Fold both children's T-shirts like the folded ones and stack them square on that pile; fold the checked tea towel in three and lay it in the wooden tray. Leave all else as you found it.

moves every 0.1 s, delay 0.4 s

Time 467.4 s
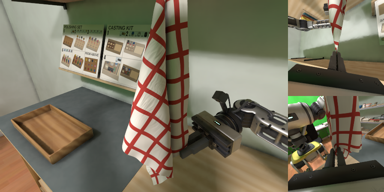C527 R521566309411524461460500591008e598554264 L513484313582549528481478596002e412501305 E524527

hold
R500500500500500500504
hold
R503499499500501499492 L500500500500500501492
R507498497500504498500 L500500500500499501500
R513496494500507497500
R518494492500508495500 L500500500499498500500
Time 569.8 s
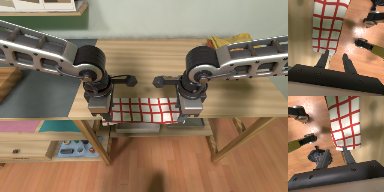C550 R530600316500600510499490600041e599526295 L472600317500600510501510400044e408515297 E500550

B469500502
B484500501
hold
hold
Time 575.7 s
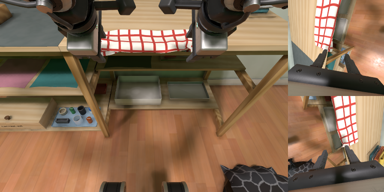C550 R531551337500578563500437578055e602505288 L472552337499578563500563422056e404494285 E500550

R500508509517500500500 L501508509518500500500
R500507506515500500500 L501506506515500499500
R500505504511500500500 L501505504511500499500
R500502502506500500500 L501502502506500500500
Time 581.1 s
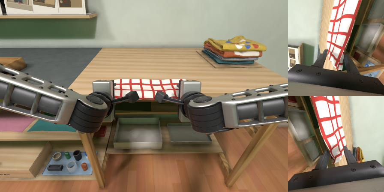C534 R532567355500537593499407537045e599524291 L473567355501538593500593462046e411511293 E500534

hold
hold
hold
hold
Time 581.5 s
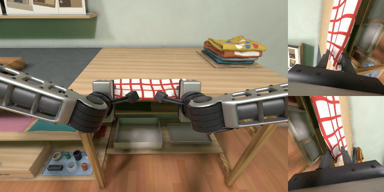C534 R532567355500537593499407537031e599524291 L473567355501538593500593462039e411511293 E500534

hold
R500500501 L500500500500500500497
L500500500500500500497
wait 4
R500500500500500500493 L500500500500500500493
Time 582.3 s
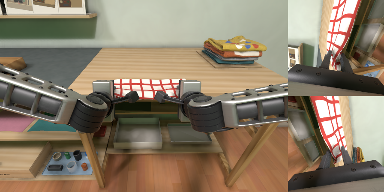C534 R532567355500537593500407537031e599524291 L473567355500538593500593462029e411511293 E500534

hold
R500500500500500500493 L500500500500500500493
hold
R500500500500500500493 L500500500500500500494
hold
R500500500500500500496 L500500500500500500497
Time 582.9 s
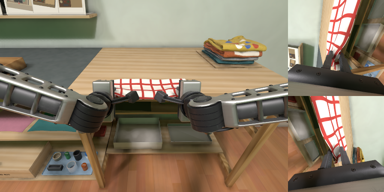C534 R532567355500537593499407537018e599524291 L473567355500538593500593462015e411511293 E500534

hold
R500501500500500500497 L499502500500500500497
hold
L500503499
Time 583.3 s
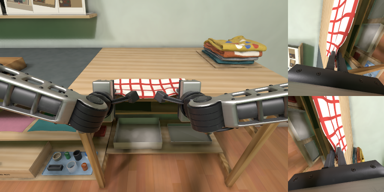C534 R532567355500537593499407537004e599524291 L473566355501537593500593463005e411511293 E500534

L500503499498500501504
hold
R500501500499500500504 L500503500499500500500
hold
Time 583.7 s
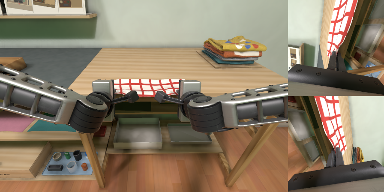C534 R532567355500537593500407537003e599524291 L473566355501536593500593464004e411511293 E500534

hold
hold
hold
R500497501498500500500 L500498499497500500500
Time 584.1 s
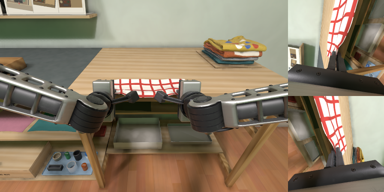C534 R532567355500537593500407537003e599524291 L473566355500536593500593464004e411511293 E500534

R500492500496500500500 L500494499495499500500
R500486500494500501500e500485496 L499490500493499500500
R500484501493500501500 L499486501492500500500
R500483502492500500500 L500483502491500500500
R500483502491500500500 L500483502491500500500
R500483503490500500500 L500484503490500500500
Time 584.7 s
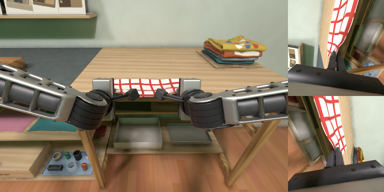C534 R532565355500540592500408540003e599522291 L473565355500539592500592461004e411510292 E500534

R500483504490500500500 L500484504489500500500
R500484505489500500500 L501483505489500500500
R500484505489500500500 L500484505489500500500
R500484505489500500500 L500485504489500500500e505488496
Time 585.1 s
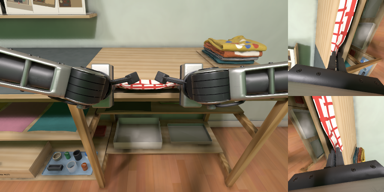C534 R531558356500550586500414550003e599515289 L473558355500551586500586449004e409504288 E500534

R500485504489500500500 L500485504489500500500
R500484504489500500500 L500484504489500500500
R500485503488500500500 L500485503488500500500
R500485502488500500500 L500485502488500500500
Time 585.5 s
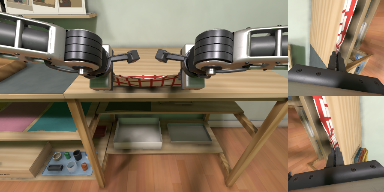C534 R531551358500563577500423563003e598510288 L473551357500564577500577436004e410499286 E500534

R500485502488500500500 L500485501488500500500
R500485501488500500500 L500486501488500500500
R500486501489501500500 L499486501488500501500
R500486501489501500500 L500486501488500501500
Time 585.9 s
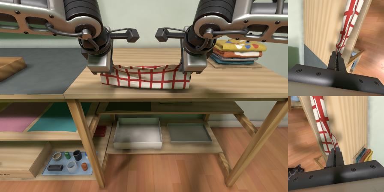C534 R531545360500576566500434576003e595506288 L473545359500576565500565424004e412495285 E500534

R500486501488500500500 L500486500489499500500
R500488500490500500500 L500488500491499500500
R500491500493500500500 L500491500493500500500
R500495500 L500495500496500500500
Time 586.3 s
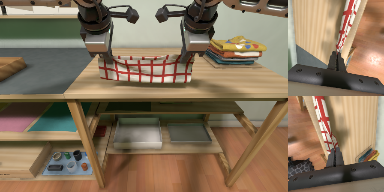C534 R531538360500586551500449586003e589503290 L473538360500586550500550414004e417494287 E500534

R500498500499500500500
hold
hold
hold
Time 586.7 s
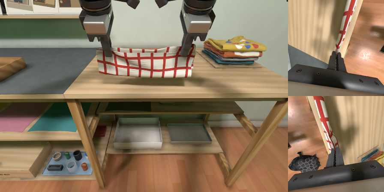C534 R531533360500592538500462592003e583501292 L473533360500593538500538407004e422494289 E500534

hold
hold
hold
R500501493498500500500 L499501493498500500500
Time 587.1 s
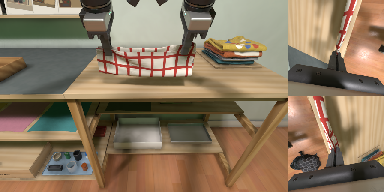C534 R531533360500593537500463593003e582501292 L473533360500593537500537407004e423494289 E500534

R499502484497500500500 L499502485497500500500
R498502476496500500500 L499502477496500500500
R498503471495499500500 L499503471495500500500
R499504469494500500500e510496492 L498503469494500500500
R498504469494500500500 L498503469494500500500e488495490
R498503469494500500500 L498503469494500500500e489495490
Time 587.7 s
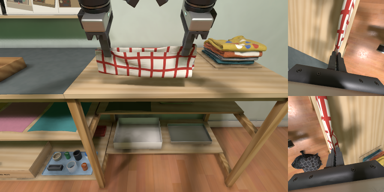C534 R531533357500593536500464593003e584500292 L473533357500594535500535406004e421493288 E500534

R498503468494500500500 L498503469494500500500e489497491
R498503469494500500500 L499503469494500500500e489498491
R498503470494499500500 L498502470495500500500
R499503474495499500500 L499502475495500500500
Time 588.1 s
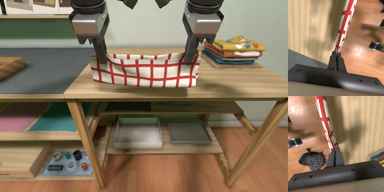C534 R531534344500596529500471596003e588499289 L472534344500596528500528404004e416492285 E500534

R499502481496500500500 L499502482496500500500
R499501490 L499502491
L499500497
hold
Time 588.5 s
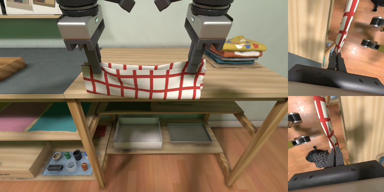C534 R530536331500598521500479598003e592498286 L472536331500598521500521402004e411490281 E500534

hold
hold
hold
hold
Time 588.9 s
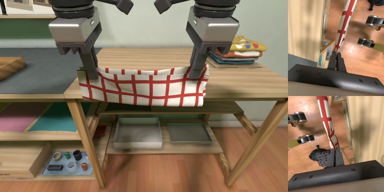C534 R529536326500598517499483598003e593498285 L471536326500598517500517402004e410490280 E500534

R500498500 L500498500
R500492500e500491499 L500493500e500492500
R500485500e500483500 L500485500e499484500
R500479500e500478500 L500479499e500478500
R500475500e499477500 L500475500e500477499
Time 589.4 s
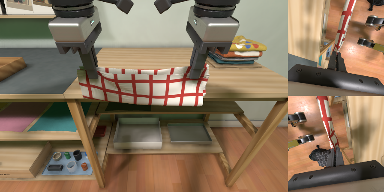C534 R529536326500598517500483598003e593498285 L471536326500598517500517402004e410490280 E500534

R500473500e499477499 L500473500e501477499
R500476499e499478500 L501476500e500479500
R500479500e500479500 L500479500e500479500
R500480500e500480500 L500480500e499479500
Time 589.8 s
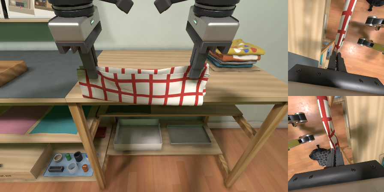C534 R529536326500598517500483598003e593498285 L471536326500598517500517402004e410490280 E500534

R500480500e500480500 L500480500e499479500
R500479500e500479500 L500479500e500479500
R500479500e500479500 L500479500e500479500
R500479500e500479500 L500479500e500479500
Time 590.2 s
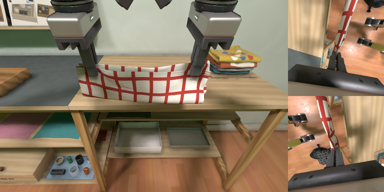C534 R529534326500598518500482598003e592497285 L471534326500598517500517402004e410490279 E500534

R500480500e500479500 L500480500e499479500
R500482500e501480500 L500482500e499480500
R500487500e501483501 L500487500e498482501
R500494500e501491501 L500494500e499490501
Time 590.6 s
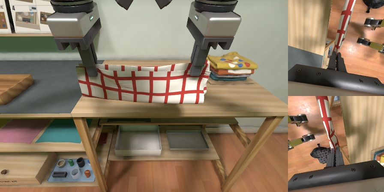C534 R530534326500598517500483598003e592497285 L471534326500598517500517402004e410490279 E500534

hold
hold
hold
hold
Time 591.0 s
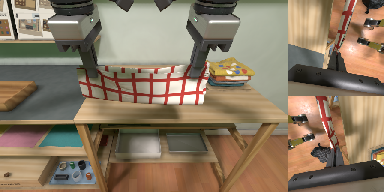C534 R529536326500598517499483598003e593498285 L471536326500598518500518402004e410490280 E500534

hold
hold
hold
B501500501
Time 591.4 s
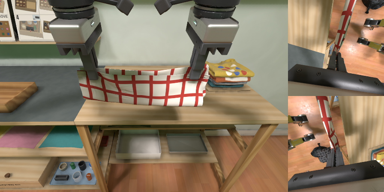C534 R529536326500598517500483598003e593498285 L471536326500598517500517402004e410490280 E500534

B501500505
B502500512
B504500520
B505500527
L499500501 B506500535
B507500542
B509501549
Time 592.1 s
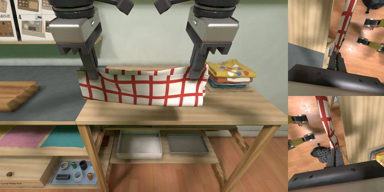C534 R529536326500598517500483598003e593498285 L471536326500598517500517402004e410490280 E500534

R499500501 B510501554
L499500500 B510501560
B511500565
B512500570
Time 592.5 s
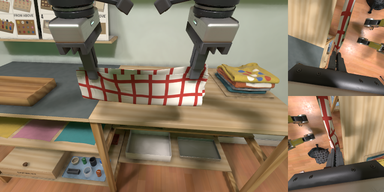C534 R529536326500598517500483598003e593498286 L471536326500598517500517402004e410490280 E500534

L500500500 B513501574
R499500500500499500500 B514501578
B514501581
B514501583
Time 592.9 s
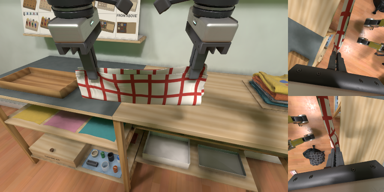C534 R529536326500598517500483598003e592498286 L471536326500598517500517402004e410491280 E500534

B514501584
B515501584
B515501584
B515501583
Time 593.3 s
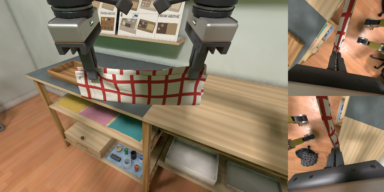C534 R529536326500598517499483598003e592498286 L471536326500598517500517402004e410491279 E500534

B514501582
B514502580
B513501577
B513501573
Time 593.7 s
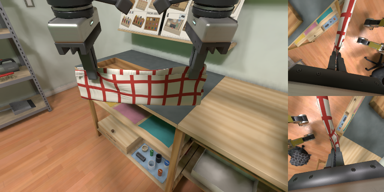C534 R529536326500598517499483598003e590498289 L471536326500598517500517402004e408491277 E500534

B512501569
B511501565
B510500560
B509500553
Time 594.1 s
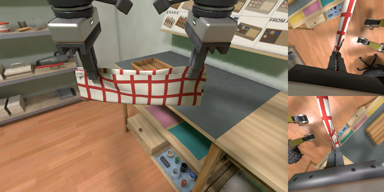C534 R529536326500599517499483599003e592498286 L471536326500598517500517402004e410491279 E500534

R501500500 B509500547
B507500540
R501500500 B506500534
B504501526
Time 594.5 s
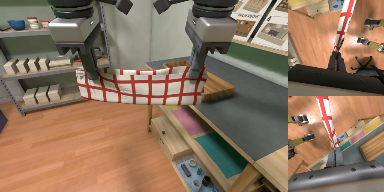C534 R529536326500599517499483598003e593498286 L471536326500598517500517402004e410491280 E500534

L501500500 B503500519
B502500511
R501500499 B502500504
L501500500 B505500500
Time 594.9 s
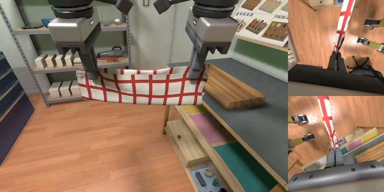C534 R529536326500598517499483598003e593498285 L471536326500598517500517402004e410491280 E500534

B511500499
R501500501 B518500500
B525500500
B532500500
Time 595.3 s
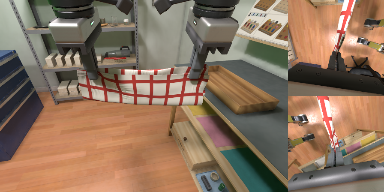C534 R529536326500598517499483598003e593498285 L471536326500598517500517402004e410490280 E500534

B538500500
B544500501
B549500500
B554500500
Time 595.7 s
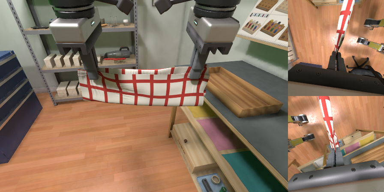C534 R530536326500598518499482598003e593498286 L471536326500598517500517402004e410490280 E500534

B558500500
B562500500
B566500500
B569500500
